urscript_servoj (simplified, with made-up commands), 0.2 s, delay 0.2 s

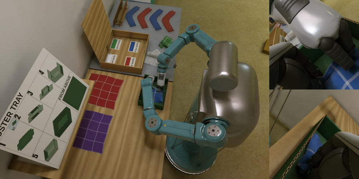R joints 70 61 -85 119 92 -49 -43, 374 -163 27, 0 0 -100, -3 100 0, 0, tips 14 35 125, 20 50 125, 6 50 126. L joints 73 -1 -83 73 74 -52 -20, 446 -161 26, 0 -2 -100, -3 100 -2, 0, tips 15 -35 125, 22 -49 125, 4 -49 125. Torso joints 253. Base. Camera 358 618 1256, 13 -50 -85, -97 -25 0
right: servoj([1.2235, 1.0571, -1.4853, 2.0758, 1.6003, -0.8484, -0.7576])
right: rq_move(254)
right: set_thumb([0.014, 0.035, 0.125])
right: set_index([0.020, 0.050, 0.125])
right: set_middle([0.006, 0.050, 0.126])
left: servoj([1.2700, -0.0178, -1.4443, 1.2808, 1.2864, -0.9133, -0.3424])
left: rq_move(255)
left: set_thumb([0.015, -0.035, 0.125])
left: set_index([0.022, -0.049, 0.125])
left: set_middle([0.004, -0.049, 0.125])
set_torso([0.253])
set_base([0.000, 0.000, 0.0000])

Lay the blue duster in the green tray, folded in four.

right: servoj([1.2283, 1.0590, -1.4826, 2.0817, 1.6005, -0.8542, -0.7500])
right: rq_move(172)
right: set_thumb([0.015, 0.024, 0.125])
right: set_index([0.021, 0.070, 0.126])
right: set_middle([0.004, 0.069, 0.125])
left: servoj([1.2732, -0.0167, -1.4412, 1.2824, 1.2895, -0.9167, -0.3438])
left: rq_move(170)
left: set_thumb([0.015, -0.024, 0.125])
left: set_index([0.021, -0.070, 0.125])
left: set_middle([0.004, -0.070, 0.125])
